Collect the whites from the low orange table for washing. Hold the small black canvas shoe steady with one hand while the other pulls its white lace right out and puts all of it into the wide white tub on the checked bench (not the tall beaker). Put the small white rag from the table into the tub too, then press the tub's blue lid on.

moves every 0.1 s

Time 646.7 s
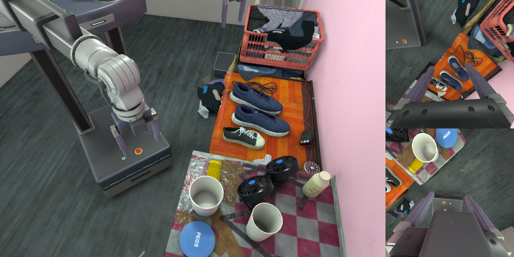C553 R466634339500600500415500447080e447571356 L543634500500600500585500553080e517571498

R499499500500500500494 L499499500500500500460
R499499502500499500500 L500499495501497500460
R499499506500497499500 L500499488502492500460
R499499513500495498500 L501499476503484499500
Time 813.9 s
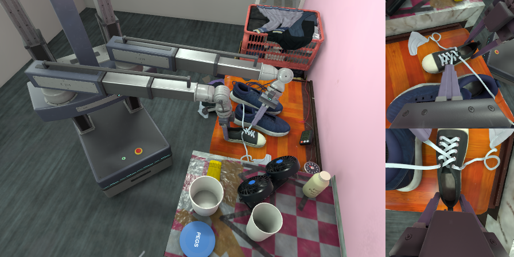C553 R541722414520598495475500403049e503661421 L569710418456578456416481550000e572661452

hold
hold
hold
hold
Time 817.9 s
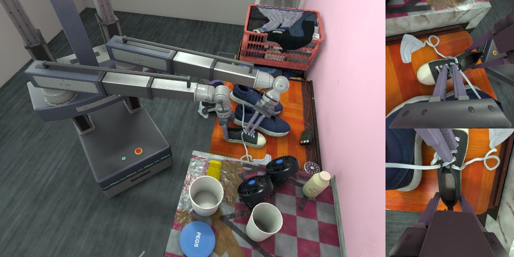C553 R541722413520598495475500403049e503661421 L562713410456583464415475547012e566661440

L500499500500500500494
L499499500500500499494
hold
L499499500
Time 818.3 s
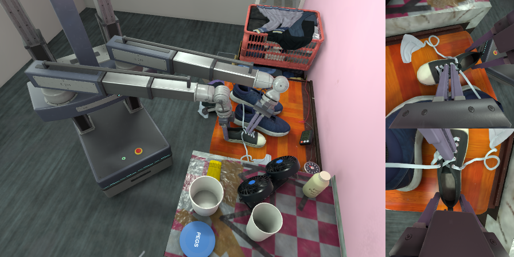C553 R541722413520598495475500403049e503661421 L562713410457583464415476547003e565661440

hold
hold
hold
hold
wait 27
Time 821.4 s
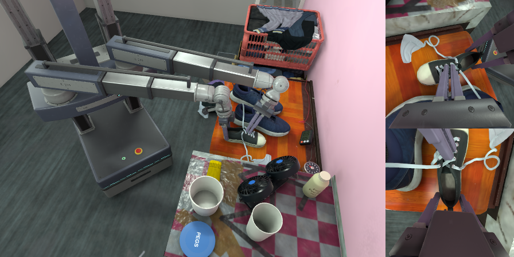C553 R541722413520598495475500403049e503661421 L562713410457583464415476547003e565661440

hold
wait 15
L501498501499500500500
L501496502497500501500
L503494504495500501500
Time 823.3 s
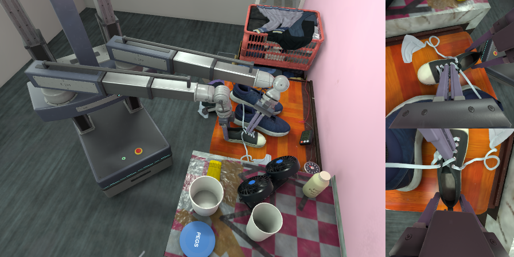C553 R541722413520598495475500403049e503661421 L562712410456581462415476547003e566661441

L504492505494500501500
L507492508495500502495
L509492508495500503500
L510493509
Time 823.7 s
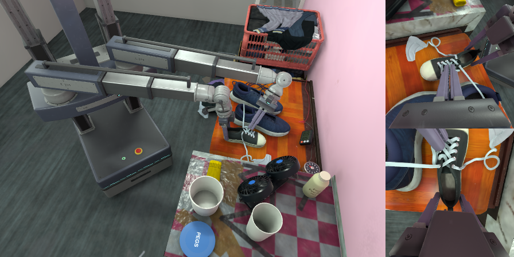C553 R541722413520598495475500403049e503661421 L565710413454577456416477549002e569661447

L509494507497500502500
L505496504
hold
hold
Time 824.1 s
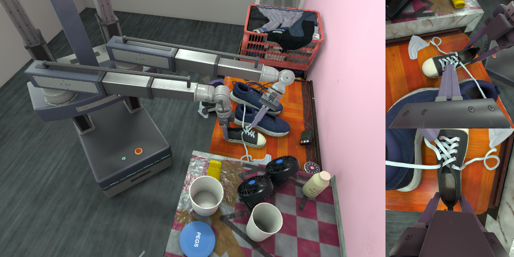C553 R541722413520598495475500403049e503661421 L567709415453576455416477550000e573661449

hold
hold
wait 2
L504496503498500500500
L509494507496500500500
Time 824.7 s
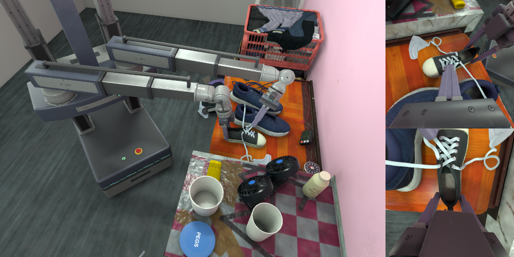C553 R541722413520598495475500403049e503661421 L568708415453575454416478550000e573661450

L515491513493499500500
L517490515491499499500
L516490515492498499500
L513492511494499499500
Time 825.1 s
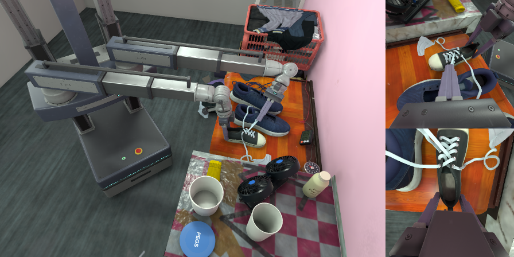C553 R541722413520598495475500403049e503661421 L575705421454570445415484550000e578661459

L508495506
L503497502498500500500
hold
hold
